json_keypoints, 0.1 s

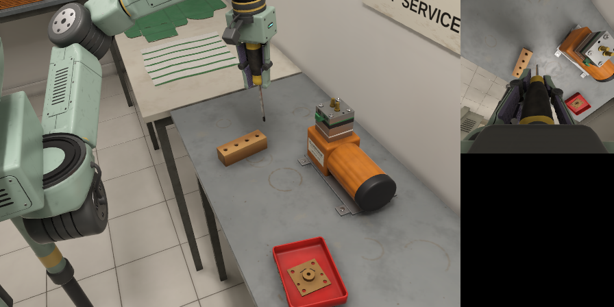R 648 166 218, 4 -3 -100, 59 -81 5, 24. Base. Camera 375 -552 665, 19 74 -64, 93 -34 -11
{"arm": {"points": [643.9, 170.5, 338.0, 635.3, 184.1, 217.0, 661.3, 148.5, 219.2]}, "base": [0.0, 0.0, 0.000]}

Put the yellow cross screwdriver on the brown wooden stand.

{"arm": {"points": [620.7, 195.9, 306.0, 617.9, 198.2, 185.6, 632.0, 184.2, 186.7]}, "base": [0.1, 0.0, 0.000]}
